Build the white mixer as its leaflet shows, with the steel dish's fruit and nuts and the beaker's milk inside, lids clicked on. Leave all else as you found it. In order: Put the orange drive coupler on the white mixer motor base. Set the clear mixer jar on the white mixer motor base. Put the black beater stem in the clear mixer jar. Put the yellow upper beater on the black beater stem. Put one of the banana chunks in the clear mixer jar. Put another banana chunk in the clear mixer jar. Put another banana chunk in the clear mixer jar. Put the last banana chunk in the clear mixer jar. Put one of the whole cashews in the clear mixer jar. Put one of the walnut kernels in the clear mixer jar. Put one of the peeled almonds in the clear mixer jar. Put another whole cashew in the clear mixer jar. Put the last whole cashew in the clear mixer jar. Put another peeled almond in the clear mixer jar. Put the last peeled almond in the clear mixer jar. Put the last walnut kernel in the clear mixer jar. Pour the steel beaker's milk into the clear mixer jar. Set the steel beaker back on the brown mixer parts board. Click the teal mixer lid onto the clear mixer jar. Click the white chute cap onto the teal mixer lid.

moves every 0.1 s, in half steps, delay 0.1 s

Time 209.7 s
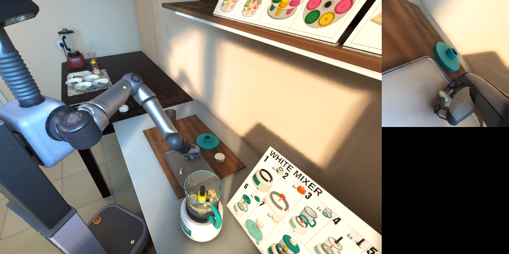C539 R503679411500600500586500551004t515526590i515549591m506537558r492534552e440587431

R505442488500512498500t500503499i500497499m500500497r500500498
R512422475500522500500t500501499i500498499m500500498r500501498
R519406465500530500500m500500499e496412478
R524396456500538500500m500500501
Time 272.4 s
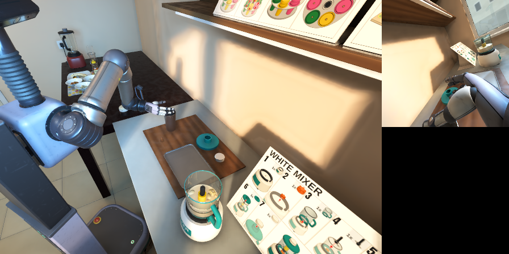C539 R472634462584522550552500414081t513490603i520589604m505589605r491539580e432563426

Rr501495476
hold
Rr500500497
hold
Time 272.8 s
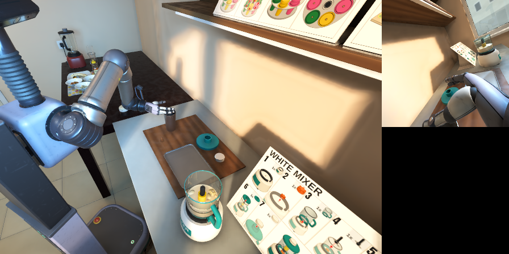C539 R472634462584522550552500414081t513490603i520589604m505589605r492534557e432563426

R504500498502502500500t500513502i500490501m500493500r500500499
R517504493506508502500t500516502i500485501m500488500
R529508488511516507500i500487500m500488500
R533512487519524514500t500504500i500496500m500490500
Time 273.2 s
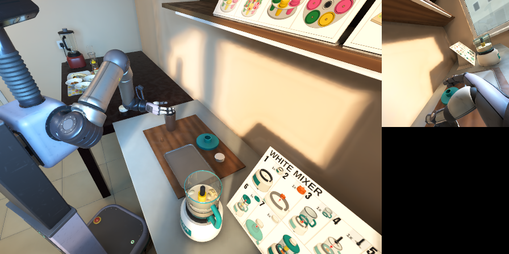C539 R475635461585522548548503412061t513503605i520575605m505579605r492534556e434563426

R533514489524530520500t500502500i500498500m500495500
R531512490526532522500t500502500i500498500m500499500
R529512490528534522500t500510500i500494500m500498500r500500499
R527510490528534520500t500501500i500499500r500500499e546506482
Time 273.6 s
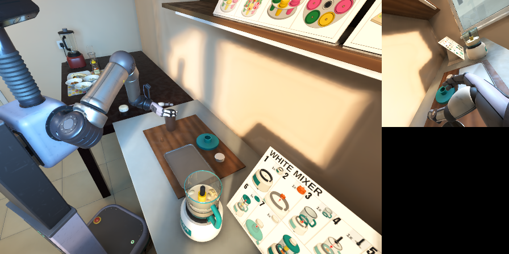C539 R480637459590526536531520407053t513507605i520572605m505574605r492534555e440564424

R525510490530534521500i500501500m500499500r500500501
R525508492530534521500r500500501
R525508492530534521500
R523506492530536521500
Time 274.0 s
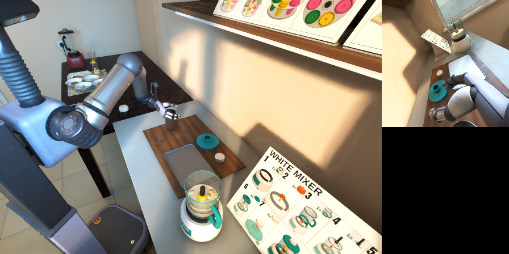C539 R484639457592531524512537408054t513507605i520572605m505573605r492534556e445565422

R523506492531536519500
R521506494531534519500
R521508494531534519500
R521508494531534519500
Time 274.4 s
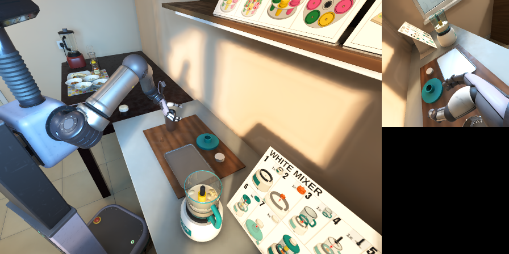C539 R489641455591539510486554417054t513506605i520573605m505573605r492534556e452565417

R523506492531536519500
R523506492531536519500
R521504492531536517500e539508469
R521504494531536517500
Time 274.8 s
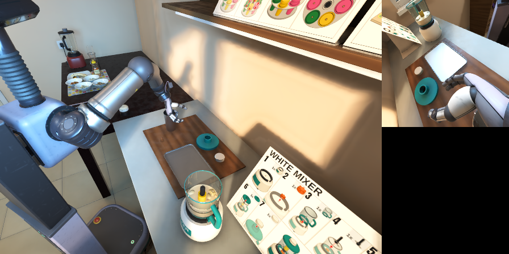C539 R492643454588547500466564431054t513506605i520573605m505573605r492534556e457566414

R521506494531536517500
R521506494529536516500
R521506494529536516500
R521504492529536516500
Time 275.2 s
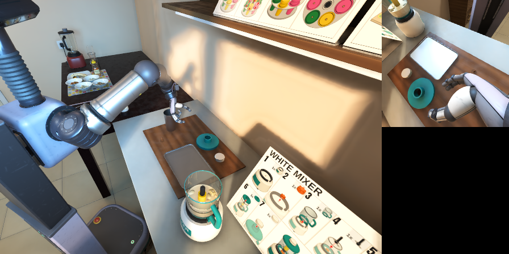C539 R496644453582557490445570454054t513506605i520573605m505573605r492534556e464567407

R521504492529536516500
R521504492529536516500
R521504492529538516500
R521506494529538516500
